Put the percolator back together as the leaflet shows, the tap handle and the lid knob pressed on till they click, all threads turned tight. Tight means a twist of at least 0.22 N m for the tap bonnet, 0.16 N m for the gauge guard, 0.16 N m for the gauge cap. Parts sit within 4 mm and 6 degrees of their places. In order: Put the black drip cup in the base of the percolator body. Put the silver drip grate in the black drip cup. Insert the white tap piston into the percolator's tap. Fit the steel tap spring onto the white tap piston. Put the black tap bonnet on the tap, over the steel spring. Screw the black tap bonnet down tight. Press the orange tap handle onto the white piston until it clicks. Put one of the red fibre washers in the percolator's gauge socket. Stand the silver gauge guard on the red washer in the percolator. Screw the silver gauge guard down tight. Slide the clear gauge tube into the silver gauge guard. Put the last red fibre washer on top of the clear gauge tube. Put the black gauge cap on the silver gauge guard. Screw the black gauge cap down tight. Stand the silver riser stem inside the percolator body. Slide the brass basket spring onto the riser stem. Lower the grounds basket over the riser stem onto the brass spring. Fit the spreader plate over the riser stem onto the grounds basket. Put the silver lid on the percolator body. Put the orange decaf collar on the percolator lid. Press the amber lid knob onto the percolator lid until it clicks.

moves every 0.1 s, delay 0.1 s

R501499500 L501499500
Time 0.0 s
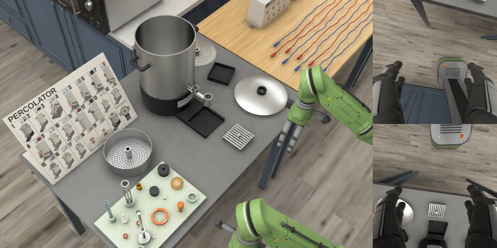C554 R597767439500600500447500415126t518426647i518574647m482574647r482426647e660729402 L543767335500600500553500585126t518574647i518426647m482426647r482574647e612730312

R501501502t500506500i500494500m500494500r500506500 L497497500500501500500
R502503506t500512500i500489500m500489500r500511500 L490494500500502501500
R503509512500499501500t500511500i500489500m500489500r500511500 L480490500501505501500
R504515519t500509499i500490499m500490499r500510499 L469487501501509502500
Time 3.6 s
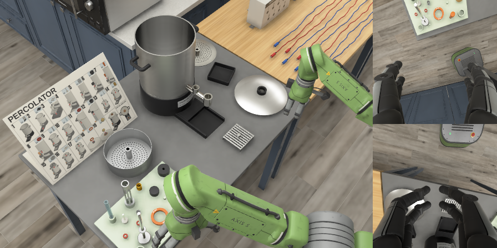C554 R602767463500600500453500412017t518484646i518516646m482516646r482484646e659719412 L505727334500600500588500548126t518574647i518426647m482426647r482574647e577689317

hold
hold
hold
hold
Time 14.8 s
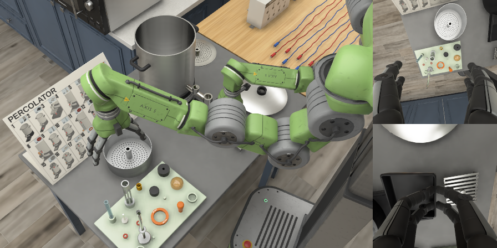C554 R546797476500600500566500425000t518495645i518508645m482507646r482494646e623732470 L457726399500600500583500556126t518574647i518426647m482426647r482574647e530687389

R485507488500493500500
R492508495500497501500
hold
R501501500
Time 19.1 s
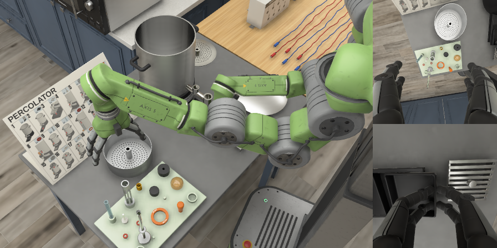C554 R539805470501600503574501432004t519492645i518511646m482510646r482491646e615732469 L457726399500600500583500556126t518574647i518426647m482426647r482574647e530687389

Rt500498500i500502500
R501501502500500502500t500498501i500500501m500502501r500498501
R500504505501499506500t500498501i500500501r500497501
R499504506505499509500t500497501i500501501r500497501
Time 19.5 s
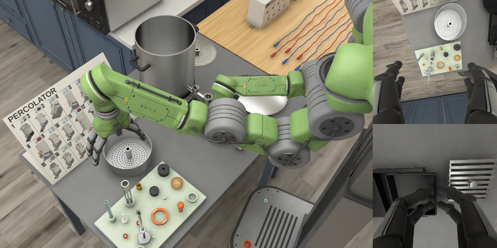C554 R539806470500600503574502432009t519489645i518513646m482513646r482489646e616732469 L457726399500600500583500556126t518574647i518426647m482426647r482574647e530687389

R498501505509500512500
R498498503511500513500
R498498503511500513500
R497498503509500511500
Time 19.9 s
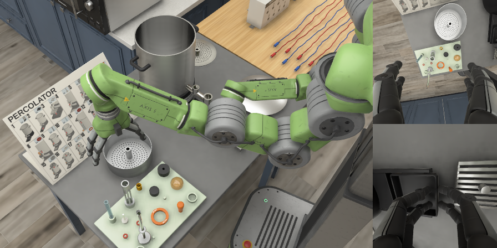C554 R538806472484597515572522434012t519486646i518514647m482514647r482487646e623734469 L457726399500600500583500556126t518574647i518426647m482426647r482574647e530687389

R496499505506500507500
R496499505503500504500
hold
hold
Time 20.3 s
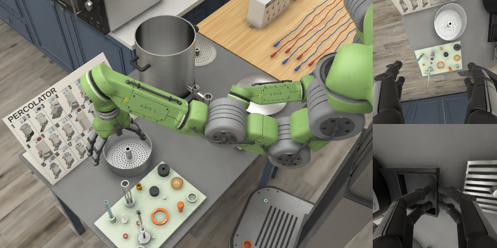C554 R535806474475594522570534436012t519486646i518514647m482514647r482487646e627735469 L457726399500600500583500556126t518574647i518426647m482426647r482574647e530687389

hold
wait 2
R501491500
R502483500
R504482501
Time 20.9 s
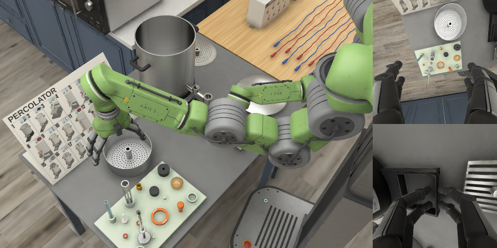C554 R536805474475594522569534436012t519486646i518514647m482514647r482487646e627735469 L457726399500600500583500556126t518574647i518426647m482426647r482574647e530687389

R510488502501500500500r500499500
R520491507501500499500
R528491514
R529487525500501497500
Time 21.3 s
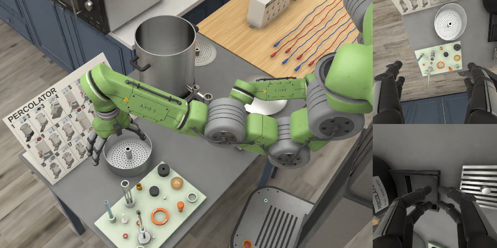C554 R539799475475594523570534437012t519486646i518514647m482514647r482486646e632734469 L457726399500600500583500556126t518574647i518426647m482426647r482574647e530687389

R525483535499501496500
R516477543498501495500
R509474549497501494500
R503471551497501493500
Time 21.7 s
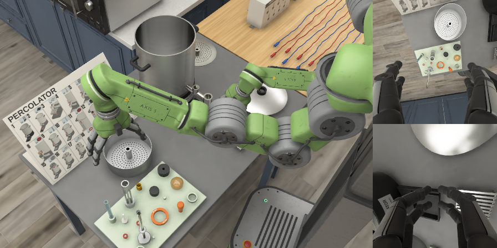C554 R549792488480596521571529436012t519486646i518514647m482514647r482486646e639731469 L457726399500600500583500556126t518574647i518426647m482426647r482574647e530687389

R500470551497500493500
R500468551496500494500
R502468551495500494500
R505467551495500494500
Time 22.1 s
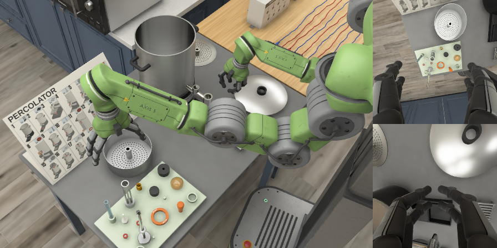C554 R550781509488598516573520434012t519486646i518514647m482514647r482486646e629728470 L457726399500600500583500556126t518574647i518426647m482426647r482574647e530687389

R507466550495500494500
R509464549495500494500
R510463547495500495500
R512463545495500496500
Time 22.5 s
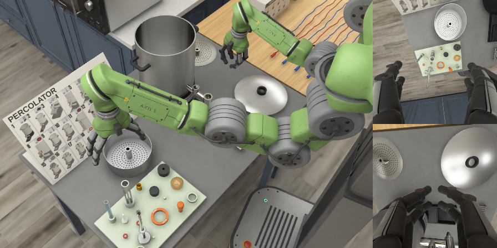C554 R552767529496600508574508433012t519486646i518514647m482514647r482486646e617720480 L457726399500600500583500556126t518574647i518426647m482426647r482574647e530687389

R512463544496500497500
R512465540497500498500
R510469535
R508478526e493480518 Le499501501
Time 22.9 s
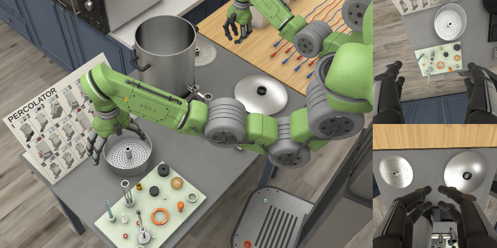C554 R557752546500600501574501433012t519486646i518514647m482514647r482486646e609708492 L457726400500600500583500556126t518574647i518426647m482426647r482574647e530687389

R506486518500500500500
R504494509
hold
hold
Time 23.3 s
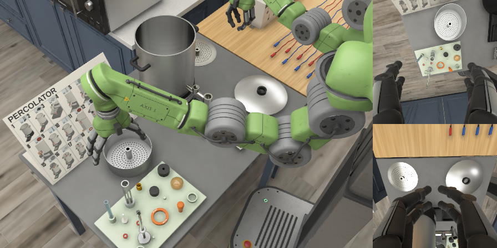C554 R559746555500600500574500433012t519486646i518514647m482514647r482486646e607702497 L457726400500600500583500556126t518574647i518426647m482426647r482574647e530687389

R501499499
L502499500t500497500i500503500m500503500r500497500
L507502503499502500500t500492500i500509500m500509500r500491500
L514505507498505499500t500488500i500512500m500512500r500488500
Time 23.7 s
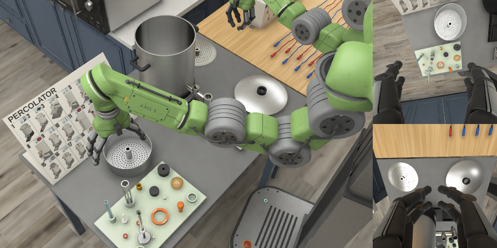C554 R559746555500600500574500433012t519486646i518514647m482514647r482486646e607702497 L457726400500600500583500556126t518573647i518427647m482427647r482573647e530687389

L524512513497508498500t500490500i500511500m500511500r500489500
L531518518497511498500t500492500i500511500m500511500r500489500
L537525521495514497500t500494500i500511500m500511500r500489500
L540527523494516497500t500495500i500511500m500511500r500489500
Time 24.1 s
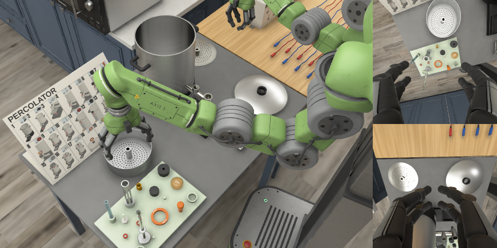C554 R559746555500600500574500433012t519486646i518514647m482514647r482486646e607702497 L465731404501600496588500547103t518560647i518441647m482441647r482559647e537691392

L539527523493518497500t500494500i500511500m500511500r500489500
L536525522493518497500t500493500i500511500m500511500r500489500
L533523520492518497500t500492500i500511500m500511500r500489500
L531521518492518498500t500491500i500512500m500512500r500488500
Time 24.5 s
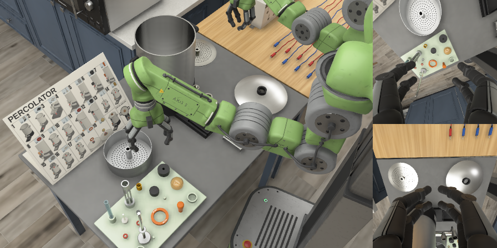C554 R559746555500600500574500433012t519486646i518514647m482514647r482486646e607702497 L480741414503599486597501524081t518552647i518455647m482455647r482545647e548700396

L529519517493518499500t500491500i500512500m500512500r500488500
L528518517493518499500t500491500i500512500m500512500r500488500
L527518517493518499500t500491500i500512500m500512500r500488500
L527517517493518500500t500488500i500506500m500506500r500494500
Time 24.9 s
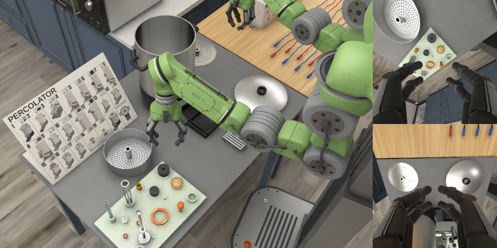C554 R559746555500600500574500433012t519486646i518514647m482514647r482486646e607702497 L492750421499597475600501498056t518541647i518469647m482469647r482531647e558707398

L527517516493518501500t500488500i500506500m500506500r500494500
L526516516492517501500t500488500
L526517516493517502500t500492498i500514496m500514496r500486496
L526516516493518502500t500498500i500501500m500501500r500499500
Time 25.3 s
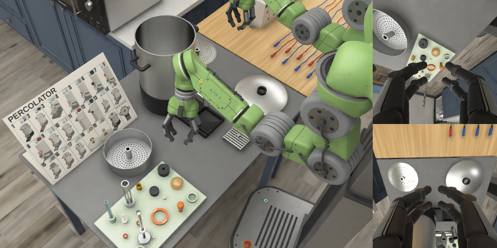C554 R559746555500600500574500433012t519486646i518514647m482514647r482486646e607702497 L502757428490594466596500473033t518526647i518477647m482477647r482523647e566713399

L527517515493518503500t500499500
L527517516493518503500
L528517516494518504500
L528517516495518504500i500499500m500499500r500501500
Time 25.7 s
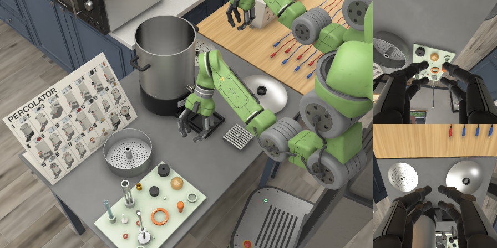C554 R559746555500600500574500433012t519486646i518514647m482514647r482486646e607702497 L513763435477589461586500449028t518523647i518479647m482479647r482521647e573720398

L530519517495518504500
L531519518495517505500
L533520519495517506500
L534521519495518506500
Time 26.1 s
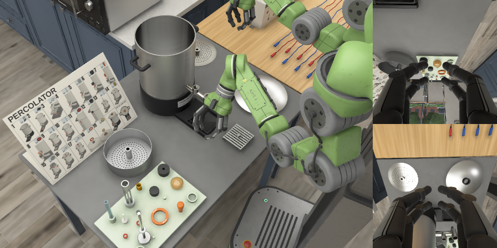C554 R559746555500600500574500433012t519486646i518514647m482514647r482486646e607702497 L524771442461584461571500429028t518522647i518478647m482478647r482522647e579726396

L537523521495518506500
L540524522496517505500
L542526523497517505500
L542527523498516505500
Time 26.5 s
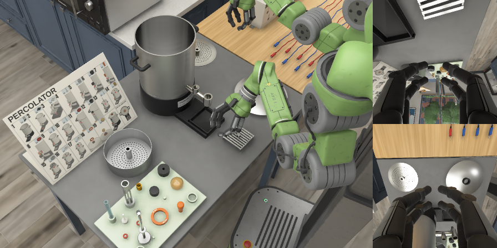C554 R559746555500600500574500433012t519486646i518514647m482514647r482486646e607702497 L539780452445577467551500414028t518522647i518478647m482478647r482522647e584729396

L537528521499513505500
L531528517499510504500
L520525510500507502500
L511519505
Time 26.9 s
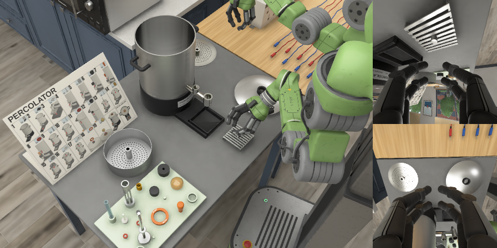C554 R559746555500600500574500433012t519486646i518514647m482514647r482486646e607702497 L553791461434571476534500406028t518522647i518478647m482478647r482522647e588732400

L504511501501501499500
hold
hold
L500499498
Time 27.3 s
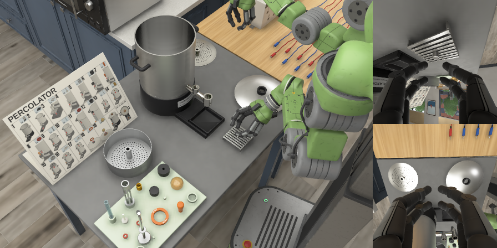C554 R559746555500600500574500433012t519486646i518514647m482514647r482486646e607702497 L556797463433571478531500405028t518522647i518478647m482478647r482522647e589733402

hold
hold
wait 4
L500500498
hold
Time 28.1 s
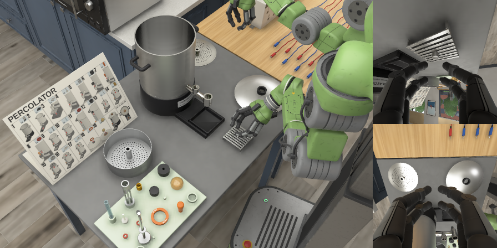C554 R559746555500600500574500433012t519486646i518514647m482514647r482486646e607702497 L556796462433571479531500405028t518522647i518478647m482478647r482522647e588733402

hold
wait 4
L499505499
L499511498
L499513498
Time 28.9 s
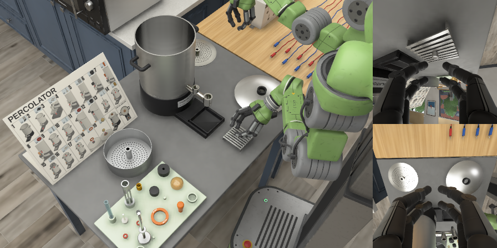C554 R559746555500600500574500433012t519486646i518514647m482514647r482486646e607702497 L556797462433571479531500405028t518522647i518478647m482478647r482522647e588733402

L500511499
L501506500500500500500
hold
hold
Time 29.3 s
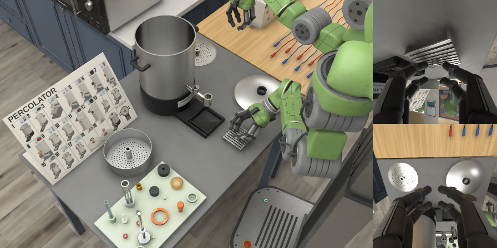C554 R559746555500600500574500433012t519486646i518514647m482514647r482486646e607702497 L555802462433571478531500405028t518522647i518478647m482478647r482522647e589733403

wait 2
Lt500495500i500505500m500505500r500495500
hold
Lt500495500i500505500m500505500r500495500
Lt500495500i500505500m500506500r500494500
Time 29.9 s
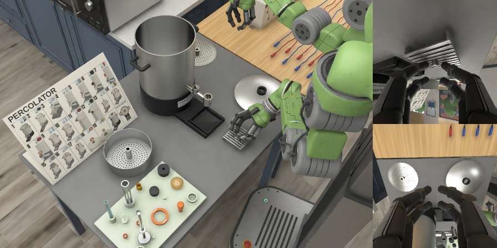C554 R559746555500600500574500433012t519486646i518514647m482514647r482486646e607702497 L555802462433571478531500405022t518519647i518481647m482481647r482519647e589733403

Lt500495500i500505500m500505500r500495500
Lt500495500i500506500m500506500r500494500
Lt500497500i500506500m500506500r500494500
Lt500501500i500501500m500506500r500494500
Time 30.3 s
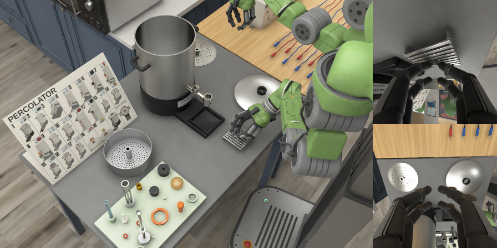C554 R559746555500600500574500433012t519486646i518514647m482514647r482486646e607702497 L556802462433571478531500405012t518514647i518486647m482487647r482513647e589733403

Lm500506499r500494499
Lt500493497i500510496m500508496r500492496
Lt500480491i500528486m500523486r500477486
Lt500470483i500541472m500536473r500464473
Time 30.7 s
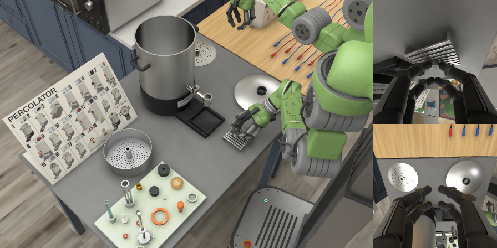C554 R559746555500600500574500433012t519486646i518514647m482514647r482486646e607702497 L555802462433571478531500405010t518513647i518488647m482494646r482506646e589733403

Lt500469481i500542470m500537472r500463472
Lt500476487i500534479m500529481r500471481
L500499499t500483492i500526487m500521489r500479489
Lt500485494i500523489m500518491r500482491
Lt500485493
L500494499t500484493
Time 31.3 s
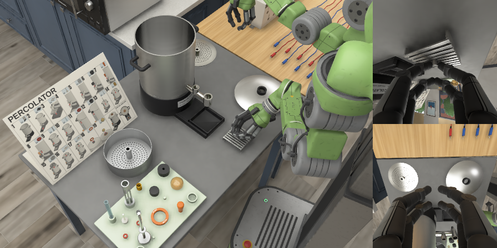C554 R559746555500600500574500433012t519486646i518514647m482514647r482486646e607702497 L555802462433571478531500405008t518512646i518488647m482495645r482505645e589733403

L500485500
L500475506
L500468517
L497465528t500481490i500528485m500523486r500477486
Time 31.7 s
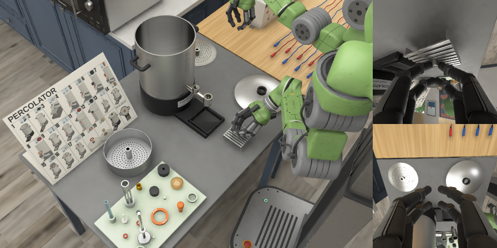C554 R559746555500600500574500433012t519486646i518514647m482514647r482486646e607702497 L555797463433571478530500405008t518512647i518488647m482495645r482505645e588732403

L493465536t500477488i500532481m500527483r500473483
L489470537t500475486i500536478m500531479r500469479
L486478532t500472484i500539474m500534476r500466476
L486491525t500470482i500543470m500537472r500463472
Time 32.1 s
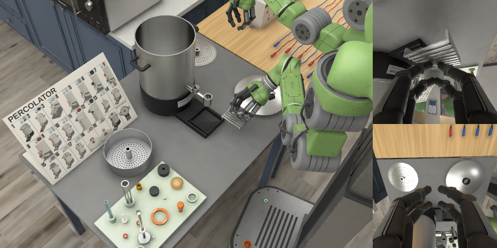C554 R559746555500600500574500433012t519486646i518514647m482514647r482486646e607702497 L553783477433571478531500405007t519512646i518489647m482495645r482505645e589727414

L488505519t500469481i500544468m500538470r500462470
L487517512
L483524507t500469480
L476524501
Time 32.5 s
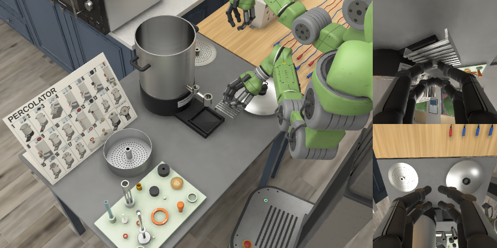C554 R559746555500600500574500433012t519486646i518514647m482514647r482486646e607702497 L547784486433571477531499405007t519511646i518489646m482495645r482505645e587724424

L467518494501501500500
L462511489
L463506487
L470503488
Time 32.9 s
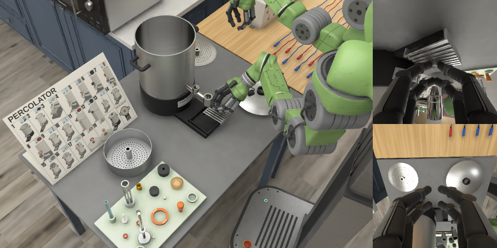C554 R559746555500600500574500433012t519486646i518514647m482514647r482486646e607702497 L534792485433571478531499405007t519511646i518488646m482495645r482505645e582726425

L480503491
L489503494
hold
hold
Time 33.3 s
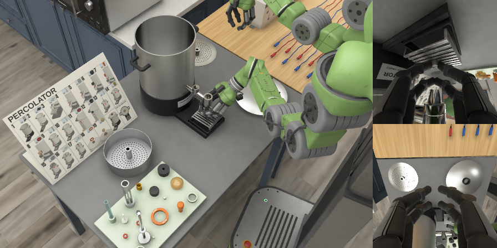C554 R559746555500600500574500433012t519486646i518514647m482514647r482486646e607702497 L525794481433571478531500405007t519511646i518488646m482495645r482505645e579728422

hold
hold
hold
hold
hold
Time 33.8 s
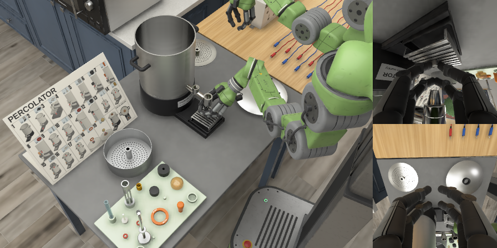C554 R559746555500600500574500433012t519486646i518514647m482514647r482486646e607702497 L524794481433571478530500405007t519511646i518488646m482495645r482505645e579728422

hold
L500500499500502500500
L500502499500504500500
L500503498501504500500
L500504498501503500500
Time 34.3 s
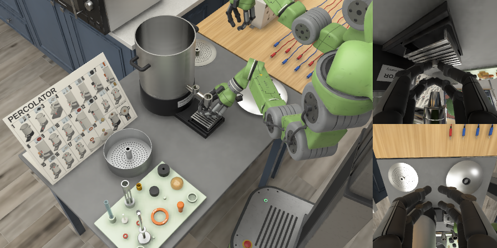C554 R559746555500600500574500433012t519486646i518514647m482514647r482486646e607702497 L524794482432571481527500404007t519511646i518488646m482495645r482505645e579728421

L500505498
L500505499
L501505499
L501505499
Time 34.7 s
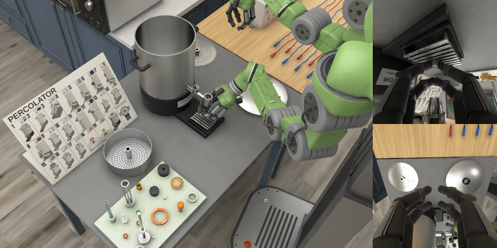C554 R559746555500600500574500433012t519486646i518514647m482514647r482486646e607702497 L524797481432571482525500403007t519511646i518488646m482495645r482505645e579729420

L501505499
L500505499
L500505498
L500503498
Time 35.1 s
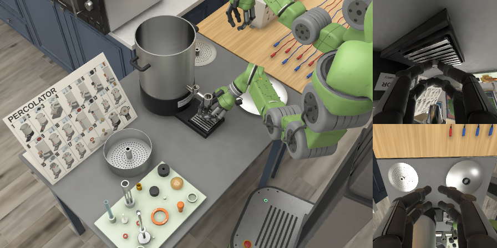C554 R559746555500600500574500433012t519486646i518514647m482514647r482486646e607702497 L524799482432571482525500403007t519511646i518488646m482495645r482505645e579729420

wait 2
Lt500476487i500536477m500531479r500469479
Lt500492497i500514495m500512495r500488495
Lt500501500i500500501m500499500r500501500
Lt500501500i500499500
